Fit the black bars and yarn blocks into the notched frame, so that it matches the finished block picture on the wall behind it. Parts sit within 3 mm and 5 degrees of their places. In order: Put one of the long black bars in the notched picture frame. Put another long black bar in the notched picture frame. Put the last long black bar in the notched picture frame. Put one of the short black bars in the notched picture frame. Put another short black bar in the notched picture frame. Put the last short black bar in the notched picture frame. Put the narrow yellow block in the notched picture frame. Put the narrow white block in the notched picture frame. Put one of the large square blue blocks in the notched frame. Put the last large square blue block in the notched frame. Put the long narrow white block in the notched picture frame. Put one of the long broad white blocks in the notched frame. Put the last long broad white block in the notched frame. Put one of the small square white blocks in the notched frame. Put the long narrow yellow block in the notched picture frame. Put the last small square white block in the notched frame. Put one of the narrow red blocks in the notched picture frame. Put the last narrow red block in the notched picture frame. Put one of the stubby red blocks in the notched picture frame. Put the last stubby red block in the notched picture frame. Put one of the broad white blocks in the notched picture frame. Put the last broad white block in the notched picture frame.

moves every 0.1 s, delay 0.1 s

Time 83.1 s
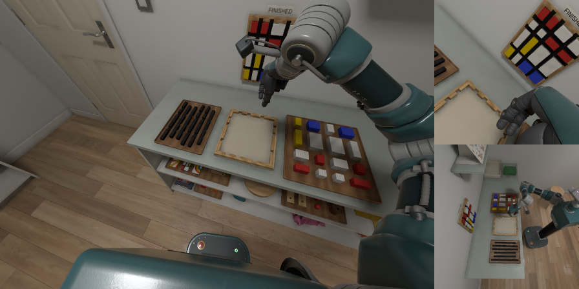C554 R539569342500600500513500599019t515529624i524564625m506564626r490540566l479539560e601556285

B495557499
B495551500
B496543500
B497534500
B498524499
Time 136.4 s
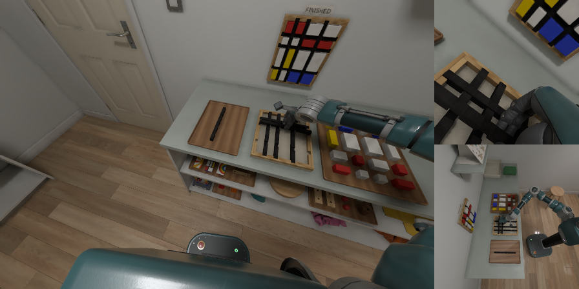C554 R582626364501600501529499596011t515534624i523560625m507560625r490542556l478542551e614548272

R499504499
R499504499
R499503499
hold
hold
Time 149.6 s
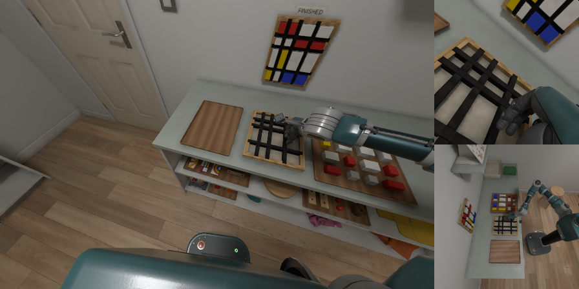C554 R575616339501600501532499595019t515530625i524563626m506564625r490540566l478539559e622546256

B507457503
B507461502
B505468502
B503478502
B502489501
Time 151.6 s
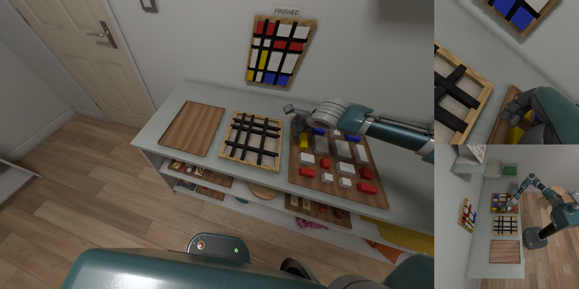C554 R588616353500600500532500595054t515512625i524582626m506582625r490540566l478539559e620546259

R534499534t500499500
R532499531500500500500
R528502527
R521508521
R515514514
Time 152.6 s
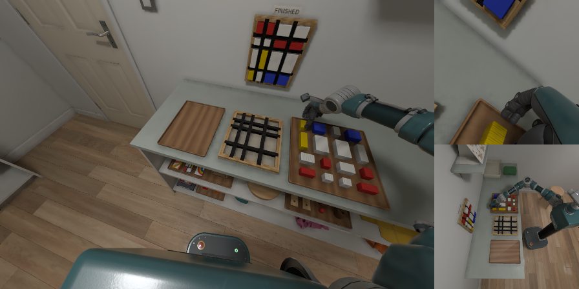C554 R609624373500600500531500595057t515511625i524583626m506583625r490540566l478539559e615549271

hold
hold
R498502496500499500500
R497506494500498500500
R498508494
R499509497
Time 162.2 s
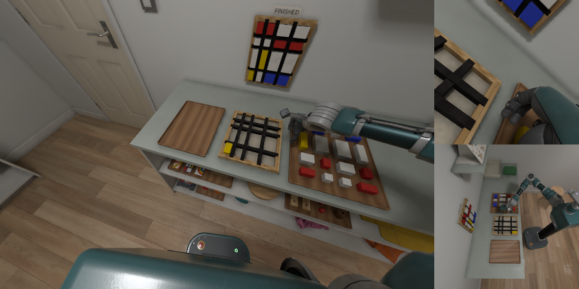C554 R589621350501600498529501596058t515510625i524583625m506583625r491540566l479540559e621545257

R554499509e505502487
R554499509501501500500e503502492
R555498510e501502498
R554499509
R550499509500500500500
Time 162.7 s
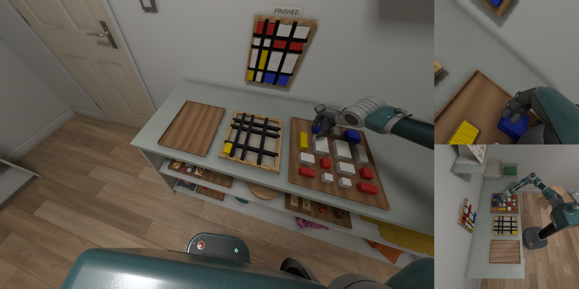C554 R616621355501600499530500595058t515510625i524583625m506583625r491540566l479540559e622546254

R546499508
R539500507501500500500
R532502505
R522506503
R513509502
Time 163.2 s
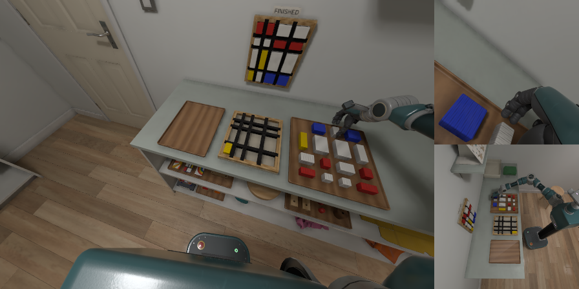C554 R640622359500600500530500595058t515510625i524583625m506583625r491540566l479540559e621549257

R506507500
hold
hold
hold
hold
hold
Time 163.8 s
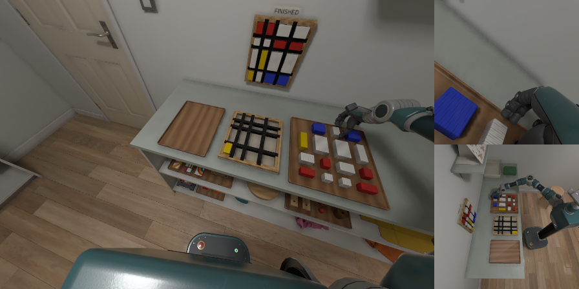C554 R644625360500600500530500595058t515510625i524583625m506583625r491540566l479540559e620551259

R498498499
hold
R498498498
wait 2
R498499499
R497503499
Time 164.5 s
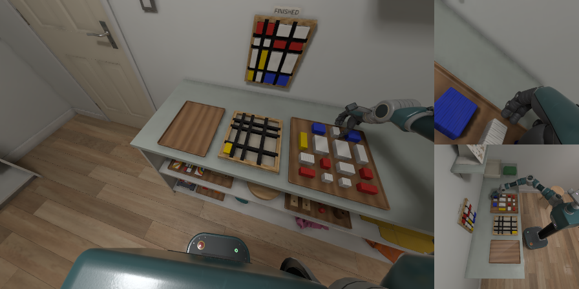C554 R644624360500600500530500595058t515510625i524583625m506583625r491540566l479540559e620551259

R497510498500501500500
R497513498e498503504
R498511498501501500500e499503505
R498507498e499503504
hold
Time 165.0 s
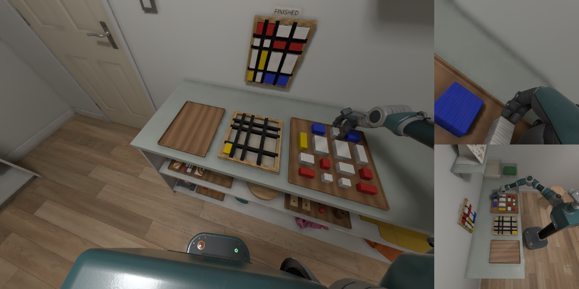C554 R643630360500600500532500595058t515510625i524583625m506583625r491540566l479540559e620552260

hold
hold
Rt500504500i500495500m500495500
hold
Rt500504500i500495500m500495500
Rt500499500i500495500m500495500
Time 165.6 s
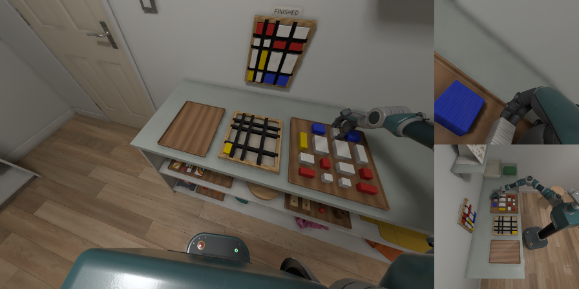C554 R643631360500600501532500595051t515513625i524579625m506579625r491540566l479540559e620552260

Rt500502500i500499500m500499500
Rt500510499i499497500m500497499r499500498l500500499
Rt501518497i499495499m500495498r500500497l500500497
Rt501519497i499493499m500493498r500500497
R498498499t501518497i500490499m500491498r500500497l501500498
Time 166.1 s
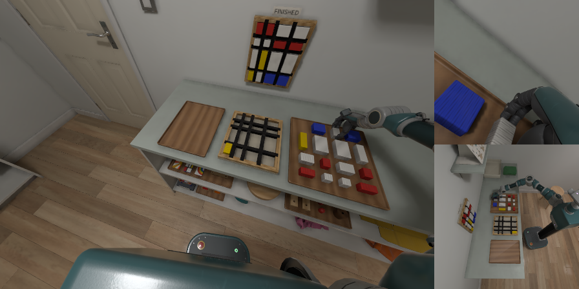C554 R643631360500600501532500595048t515515624i523579625m506578625r490540563l479540557e620552260

R498495499m500490498r500500497l501501498
R498489499r500500497l501501498
R498481499r500500497l500500498
R492473497r500500497l500500498
R482468495
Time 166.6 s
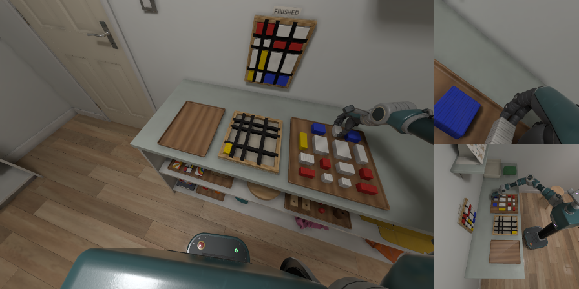C554 R643625360500600501532499595048t515515624i524578625m506577625r491540559l479540554e620551259

R468473492r500501498l500501498
R454486489499500500500e503489489
R446496487
R443499486r499501499l500501499
R443500486
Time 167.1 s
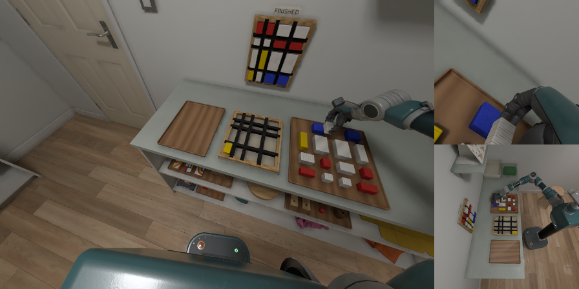C554 R619616354500600500532500595048t515515624i524578625m506577625r490541557l478541552e623544251

R443500486
R443500487r500502499e498498506
R443500487e496496511
R443499487e496495512
R443499486e494496516
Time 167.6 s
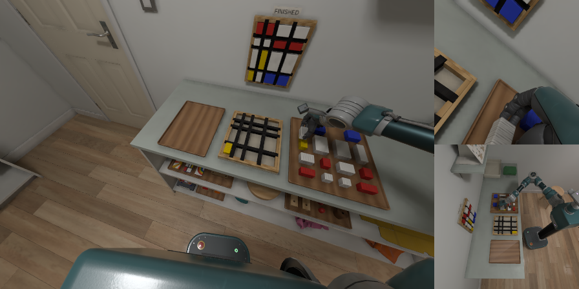C554 R592616348500600500532500595048t515515624i524578625m506577625r490543556l478542551e622544253

R443499486e492496520
R443500486e489496525
R443500487e486496529
R443500487e483496532
R444499487e479497534
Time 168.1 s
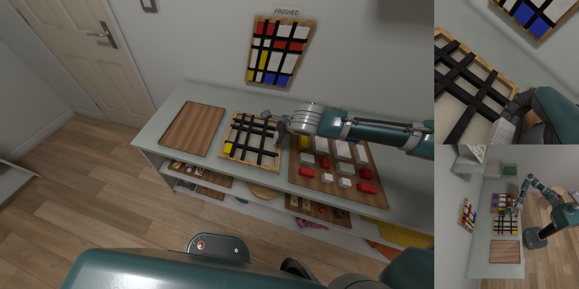C554 R562616342500600500532500595048t515515624i524578625m507577625r490543556l478542551e617541266

R444499486e475497536
R445500486e473498536
R448499487e469499535
R454502489e470501531
R463507491e475505525
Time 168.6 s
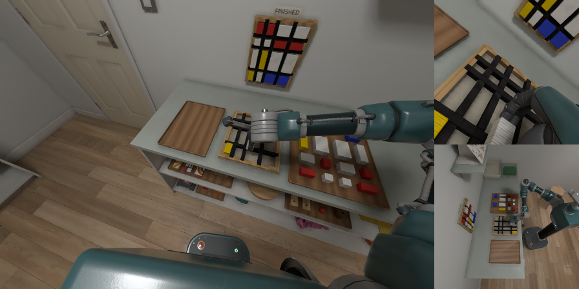C554 R532616335500600500532500595048t515515624i524578625m507577625r490543556l478542551e600540289

R474511493t502518497e481508518
R485515496e489511511
R493513498e494507506
Re498502502
hold
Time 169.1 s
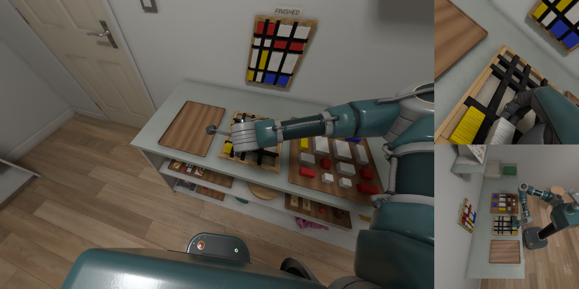C554 R525622333500600500532501595048t516515624i524578625m506577625r490543556l478542551e594544295

hold
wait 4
R500502500500498500500
R501504500501497499500
R501506499
R499505499
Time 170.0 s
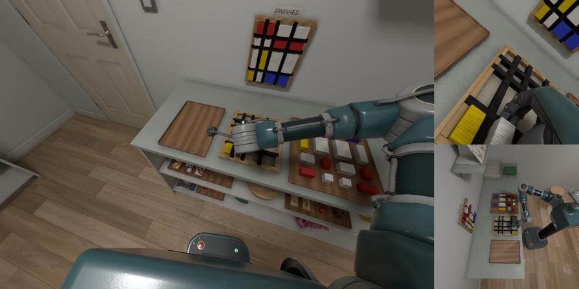C554 R525623333500600500529500596048t516515624i524578625m506577625r490543556l478542551e594544294

R499505499
R499505499
R499506499
R499505500
R499503499
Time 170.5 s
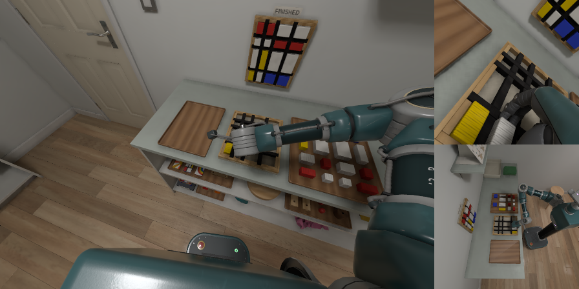C554 R525627333500600500529500596048t516515624i524578625m506577625r490543556l478542551e594546295

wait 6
R499501499
hold
hold
R499501498t500509499i499495499m500495499
Rt499500500i500499500m500499500
Rt500499500i500501500m500501500
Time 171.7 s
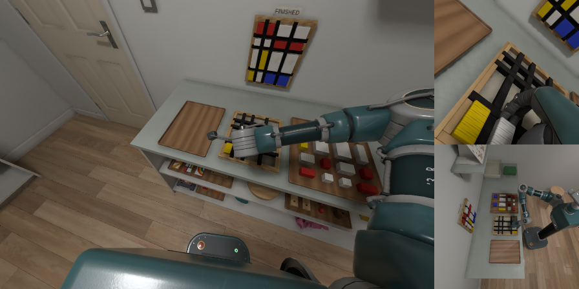C554 R525627333500600501529499596049t516514624i524578625m507578625r490543556l478542551e594547295

Rt500499500i500502500m500502500
Rt500499500i500503500m500502500
R499500500t500498500i500503500m500503500
R499498500t500497500i500504500m500504500
R499495500i500504500
R499491499t500499500i500502500m500501500r500499502l500499501
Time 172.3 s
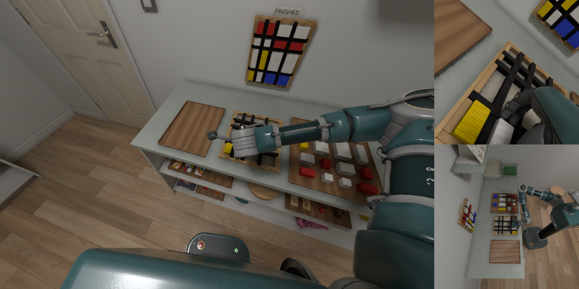C554 R525627333500600500529500596056t516511624i524582625m507582625r490543556l478542551e594547295

R500488499r500496503l501498505
R508488502i500499500r500498506l500499503
R518490506t499501500r500499504l500499505
R529494510r500500503l500499504e522493480
R539498513r500500502e526494474
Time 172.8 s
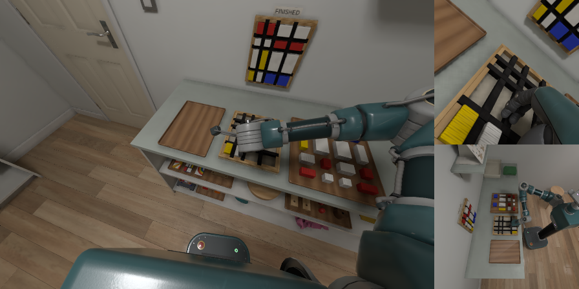C554 R531622335500600500529500596058t515510624i524583625m507583625r490540561l478540556e600543289

R546499515r500500502l501499502e529497469
R551499516r500500502e528500467
R553499518500501500500r500500502e526500467
R553500518r500500502l500500501e521502470
R552500517r500500502e518502472
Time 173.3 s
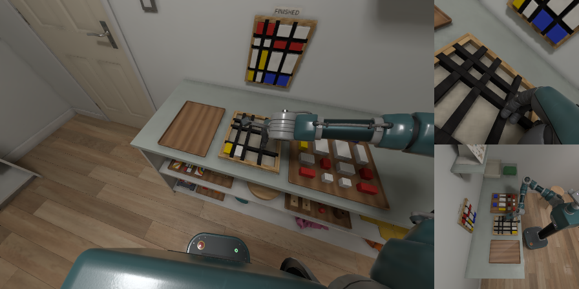C554 R554621343500600500529500596057t515511624i524583625m507583625r490540564l479539559e611542275

R552499517e515502475
R553498518e511502480
R553499517e509502483
R552500517e507501486
R552499517e505508491
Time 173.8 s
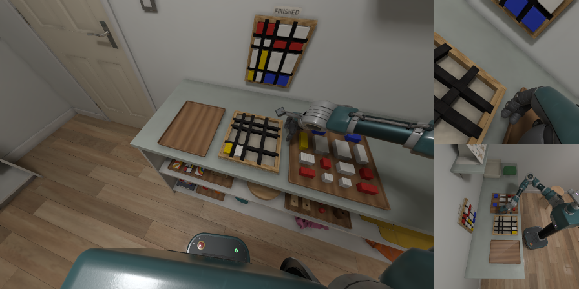C554 R583621352500600500530500596057t515511624i524583625m507583625r490540566l479539560e618543263

R552499517500501500500e504512494
R551499517e502509497
R549499516e499504503
R544499515e497502507
R538500512
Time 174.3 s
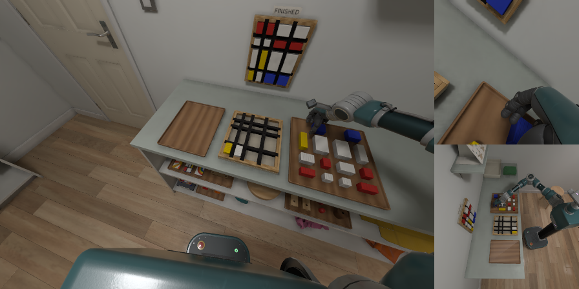C554 R610621362499600499530501595057t515511624i524583625m507583625r490540566l479539560e619546260

R531502509
R521506506
R512509504
R505507501
hold
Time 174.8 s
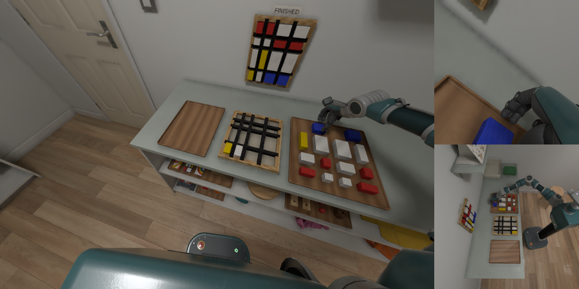C554 R626624367500600500530500595057t515511624i524583625m507583625r490540566l479539560e618548264

hold
R498499499
hold
hold
R498499499
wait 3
R498505499
R498511499
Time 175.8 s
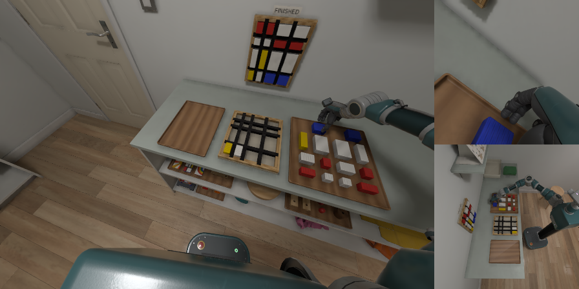C554 R626625367500600500530500595057t515511624i524583625m507583625r490540566l479539560e618548264

R498512499500501500500
R499509499
R499505499
hold
hold
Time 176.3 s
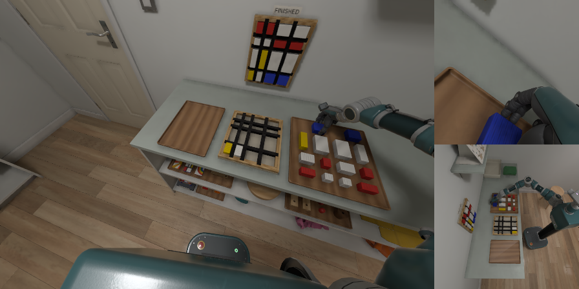C554 R626630367500600500531500595057t515511624i524583625m507583625r490540566l479539560e617551266

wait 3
R499498498
hold
hold
R499499499
hold
Rt500503500i500497500m500497500
Rt500505500i500495500m500495500
Rt500505500i500495500
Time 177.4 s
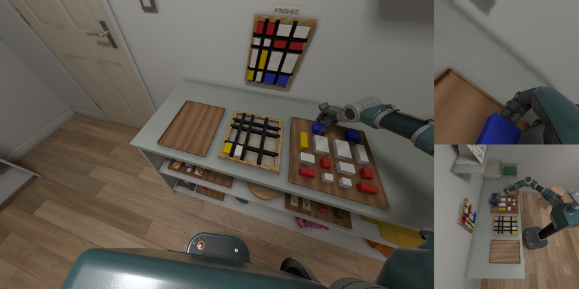C554 R626630367500600500531500595054t515512624i524581625m507581625r490540566l479539560e617550265

Rt500504500i500495500m500495500
Ri499499500m500499500
Rt501510499i499496500m500497499r500501498l500500498
Rt501517497i499494499m499494498r500500497l501500497
Rt501518497i499492499m499492498r500500497
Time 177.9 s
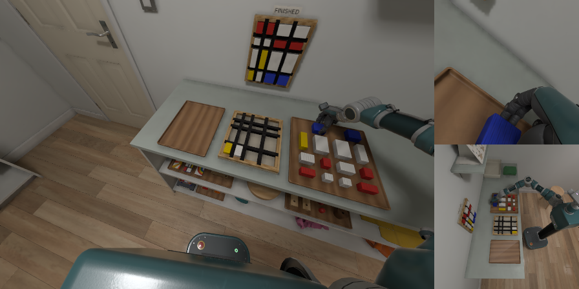C554 R626630367500600500531500595049t515515624i524579625m507579625r490540565l478539559e617550266

Rt501518497i499490499m500490498r500500497l501501497
R498496499r500500497
R498493499r500500497l500500498
R499485499r500500497l500500498
R497477498e501489496
